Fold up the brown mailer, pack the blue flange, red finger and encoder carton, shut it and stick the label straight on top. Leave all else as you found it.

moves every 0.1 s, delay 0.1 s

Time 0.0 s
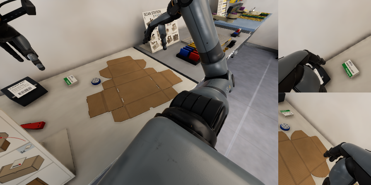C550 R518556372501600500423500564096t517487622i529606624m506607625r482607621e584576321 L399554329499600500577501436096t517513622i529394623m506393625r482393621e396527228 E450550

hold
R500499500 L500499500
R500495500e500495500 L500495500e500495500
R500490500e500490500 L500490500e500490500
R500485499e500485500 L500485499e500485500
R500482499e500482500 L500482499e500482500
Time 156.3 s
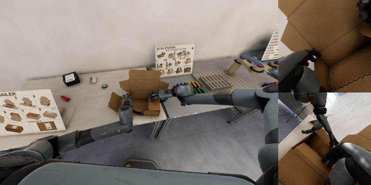C550 R533652353465593514407464506059t517510624i527585625m506585625r484584621e604562288 L481658345497597525511526404096t517537607i532372608m506371609r480371606e404614266 E504550

hold
Rt500502500i500501500m500497500r500497500
R500502501500500498500t500505500m500495500r500495500 Lt500499500
R499504500501501496500m500499500r500495500
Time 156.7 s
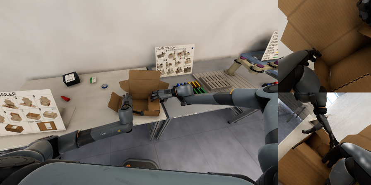C550 R533652353465592515407464505059t517510624i527585625m506584625r484584621e604562288 L480658345497597525511526404096t517536607i532372608m506371609r480371606e404614266 E504550

R498507500503501493500t500504500m500501500r500495500
R497509500504501492500t500504500r500495500 Lm500507504
R497510500504501491500t500504500r500495500
R498510499504501491500r500495500 Lt500501499
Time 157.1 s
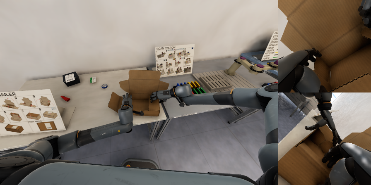C550 R533655353475595519404474506053t517516624i527586625m506584625r485576621e603560289 L480658345497597525511526404096t517534608i532372608m506371609r480371606e404614266 E504550

R500509500505501491500t500503500r500495500
R501509500505501491500t500503500r500499500 Lm500508504
R501510500504501492500t500503500r500501500
R501510501504500493500t500499500r499507500
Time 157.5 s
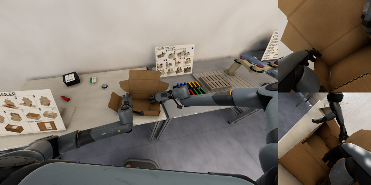C550 R533658353487596526401485506050t517519624i527586625m506584625r485572621e604559289 L480658345497597525511525404096t517535608i532372608m506371609r480371606e404614266 E504550

R502509501503500494500t500505499i500496500m500498499
R502508501502501496500
R502506502502501500500t500505499i500496500m500497500r500501500 Lt501501499
R503504502501500503500t500503499i500496500m500497500r500499500
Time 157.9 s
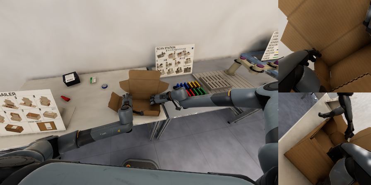C550 R534662353495595530400493506045t517522623i527585625m506583624r485579621e603560289 L480658345497597525511526404096t517535608i532372608m506371609r480371606e404614266 E504550

R503502501501500506500t500503500
R503501501501500507500i500496500m500498500
R503501501500500507500t500502500m500498500r500499500
R503501501500500508500t500502500i500496500m500498500 Lt499501499
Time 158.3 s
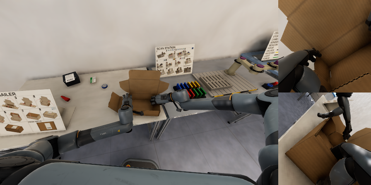C550 R535662353488594532401486506039t517526623i527583625m506580624r485578621e606565286 L480658344497597525511526404096t518535608i532372608m506371609r480371606e404614266 E504550

R503501501500500508500t500503500i500496500m500497500r500499500
R504501500500500507500t500504500i500495500r500499500
R503501501501500506500t500505499i500495499m500496499r500499500
R502501501501500504500t501506498i500494499m500495499r500499500
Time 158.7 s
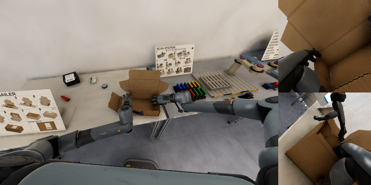C550 R536662353478592532403475506034t517529623i527580625m506579625r485577621e608570282 L480658344497597525511526404096t517536607i532372608m506371609r480371606e404614266 E504550

R501501501500500502500t501506498i500494499r500498500 Lt500499500
R500500500t501506499i500494500m500496500
Rt500506499i500494500m500496500r500498500
Rt501508498i500494499m500495499r500498500
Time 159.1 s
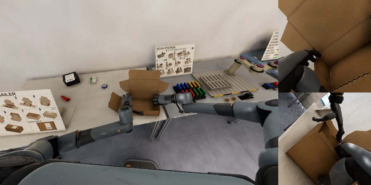C550 R536662353474591533404471505028t517532622i526577624m506576624r485575621e608572281 L480658344497597525511526404096t517534608i532372608m506371609r480371606e404614266 E504550

Rt501510497i500493499m500494499r500498500 Lt500501499
R500500501t501511497i499492499r500498500
Rt501511497r500497500 Lt500502499
Rt502513497i499492499m500494499
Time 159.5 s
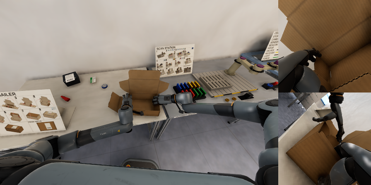C550 R536662353474591533404471505025t517533622i526575624m506574625r485574621e608572281 L480658344497597525511526404096t517535608i532372608m506371609r480371606e404614266 E504550

R500500501500500501500t502514496i499491499r500497499
R500500501500500502500t502515495i499491498m500493498r500497499
R499500501500500502500t502517494i499490498m500492498r500497499 Lt500499500
R499499501500500503500t503517494i499489498
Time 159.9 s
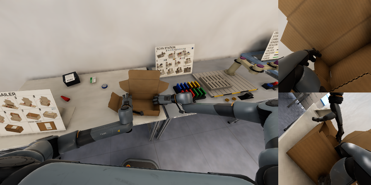C550 R537662353473591533405470505022t516535622i526573625m506573625r485573621e608572281 L480658345497597525511526404096t517536607i532372608m506371609r480371606e404614266 E504550

R499499501500500503500t503518494m500492498
R499499501500500503500t503519493
Rt504520492i499489497m500492497r500497499
hold
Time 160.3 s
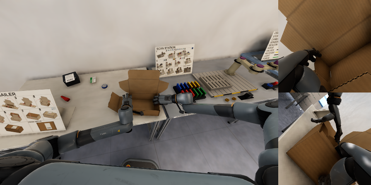C550 R537662353470590533406467505020t516535622i526572625m506572625r485572621e608573280 L480658345497597525511526404096t517535608i532372608m506371609r480371606e404614266 E504550

Rt504521492i499488497m500491497r500496499
hold
R498500500t504522491
Lt500501500
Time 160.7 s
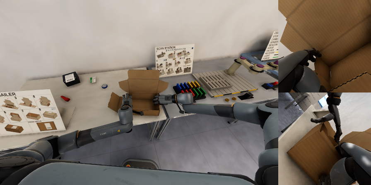C550 R537662353470590533406467505018t516536621i526570624m506571625r485572621e608573280 L480658345497597525511526404096t517535608i532372608m506371609r480371606e404614266 E504550

Rt505523490i499488497m500491497r500496499 Lt500501500
Lt500501500
R498500501500500502500t505523490i499487497r500495499
R498500501500500503500
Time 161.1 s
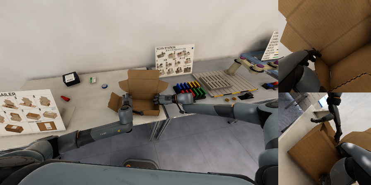C550 R537662353470590533406467505016t516538621i526569624m506570624r485571620e608573280 L480658345497597525511526404096t517536608i532372608m506371609r480371606e404614266 E504550

R498500500500500503500
R498499500500500504500 Lt500499500m500507504
R498499501500500504500
R499499501500500504500
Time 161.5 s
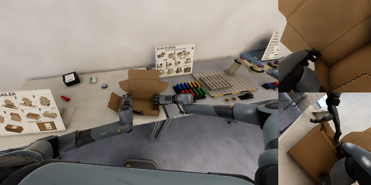C550 R537662353468589533407464506016t516537621i525569624m506570624r485571621e608574280 L480658345497597525511526404096t517536608i532372608m506371609r480371606e404614266 E504550

hold
Rt506524489i499489496
Lm500508504
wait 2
R498499500503500499500t506523490i500490497
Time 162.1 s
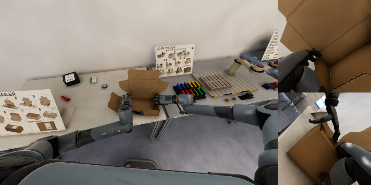C550 R537662353467588533407463506016t516537621i525568624m506570624r485571621e609575279 L480658344497597525511526404096t517535608i532372608m506371609r480371606e404614266 E504550

R497500500506501494500t506521491
R496500499509502489500t506520492i500491498m500493497r500496499 Lt500501500
R495501499512503484500t505519492i500492498
R496501500514503483500
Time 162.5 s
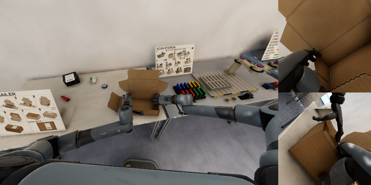C550 R536662353476589540404472505014t517538621i525568624m506569624r485570620e610574278 L480658345497597525511525404096t517535608i532372608m506370609r480371606e404614266 E504550

R496502500514502485500t503520493i500491498m500493498
R496504499513502489500 Lt500499500
R497505499512502492500r500499500
R498505500512501494500t502517493m500494498 Lm500509504
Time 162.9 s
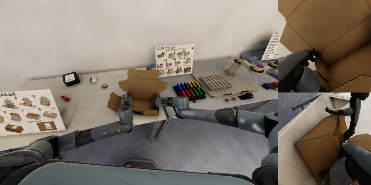C550 R536663353497582557400493505012t519539622i525567623m506567623r486567620e612579272 L480658345497597525511525404096t517536608i532372608m506370609r480371606e404614266 E504550

R498506500511501496500t501514494i500494499
R498507500509500497500t500511496i500496500m500497499r500500501
R499508500508500497500t499509497i501499500m500499500
Rt498508497i500498500
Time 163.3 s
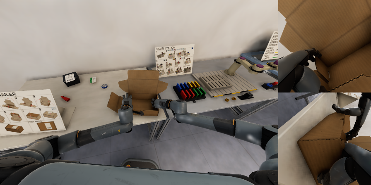C550 R536663354503575566400498506010t520539622i525565623m506564623r486567620e612586267 L480658345497597525511525404096t517535608i532372608m506370609r480371606e404614266 E504550

Rt498506498i500499500m500500501r500499500
Rt498505498i500501500m500501500
Rt498503499m500501500 Lm500510505
Rt499505498
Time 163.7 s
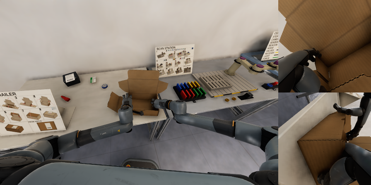C550 R536663354505574567400500507012t519537623i525566624m506565624r486566621e612587266 L480658345497597525511525404096t517535608i532372608m506371609r480371606e405614266 E504550

R500509500505499499500t500515494i500494498m500497499r500498500 Lm500509505
Rt502526488i499487496m500494498r500497499
Rt502528487i499487496m500493498r500496499
Ri499490497
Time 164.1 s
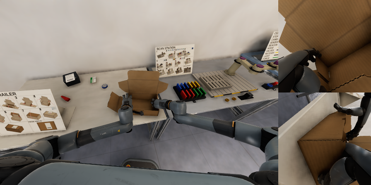C550 R536663354505573568400500507008t518539622i525562622m506563623r486565620e612588266 L480658345497597525511525404096t517535608i532372608m506372609r480371606e405614267 E504550

Rt503527487i499491497m500496499r500498500 Lm500508504
Rm500496499r500498500
hold
Rr500498500 Lm500507504
hold
Rr500497500
hold
Rr500497499
Rr500498499 L500505500t500497502i499504503m500506504r500503503
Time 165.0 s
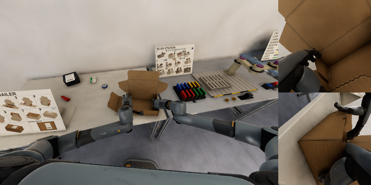C550 R536663354506573568400501508004t518540622i525560622m506561623r486561621e612588266 L480658345497597525511525404096t517535608i532372608m506371609r480371606e405614267 E504550

L500501500t500494506i499510507m500509507r501508507
Rr500497499 L499495500t500488509i498513510m500512510r501512509
L498485499t500488508i499512509m500513510r501513509
L497477499t500493505i499512508m500515509r501513508
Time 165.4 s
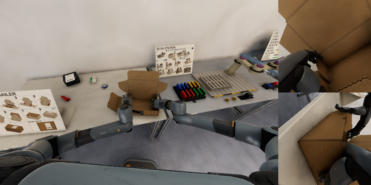C550 R536663354506573568400501508004t518540622i525560622m506561623r486561620e612587266 L480655344497597524511524404096t517527615i530382617m506377616r481381614e404613266 E504550

R500507500 L497474500498502500500t500506496i499513506m500515506r501512506
L497476501498507500500i498515504m500514504r501512503
Rm500495498 L498481503498516501500i499512502m500512502r501511501e479480505
L499486505498524501500i499508501m500510501r501511500e472471506
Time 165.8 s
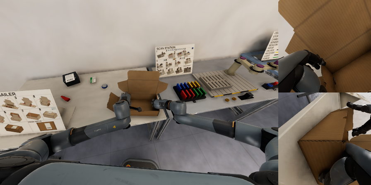C550 R535663353505573568400500507004t518541622i525560622m506561623r486561620e612588265 L479645343499598522503522402096t517530613i528400624m506396624r482397621e401611267 E504550

L499488506498529501500i499509500m500511500r501512500e470466505
L499490506497531500500i499512500m500512500r501513500e472462506
L500490507497532500500i500505500m500507500r500505500
L500491507497533501500t500487508i500504501m500502500r500503500
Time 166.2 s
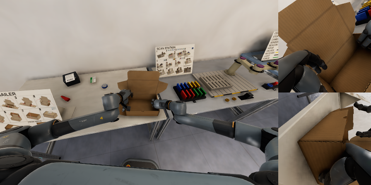C550 R535663353504573568400500506004t518541622i525560622m506561623r486561620e612588265 L479640345506598517461518410096t517531612i527413625m506411625r484412621e389596270 E504550

L498491506497533501500t500498503i500502500m500502500r500503500
L495491506498531500500t500494503i500503500m500504500
L492493506498527499500t500493503e493450516
L488496506498524500500e498453516
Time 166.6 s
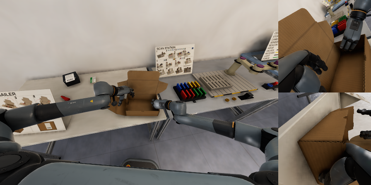C550 R535663353504573569400500506004t518541622i525560622m506561623r486561620e612588265 L477636347510599510423514438093t517525616i527416625m506414625r484415621e382577276 E504550

L484497506499522500500t500495502m500501500
L481498506500521500500t500498501
L479498505500521500500t500494502e501496502
L474498506500521499500t500489504e499509497
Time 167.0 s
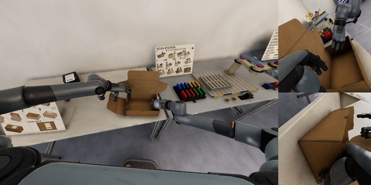C550 R535663353504573569400500506004t518541622i525560622m506561623r486561620e612588265 L470634349512599506407514466085t517517620i527416625m506415625r484415621e382561281 E504550

L465499509501521498500t500487503e499512496
L456500513504519496500e498511494
L447501516505514494500t500492500e497508493
L442504517506510493500t500490500
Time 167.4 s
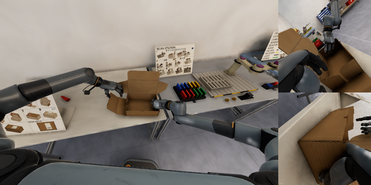C550 R535663353504573569400500506004t518541622i525560622m506561623r486561620e612588264 L454634353519598506402519495071t517503624i527416625m506416625r484415621e381565279 E504550

L442509516505507492500t500488500
L448518512503504490500t500488501i499508500m500504500
L461528507501501489500t499500500i500500499m500501500
L477535503499500490500t500499500i500500499
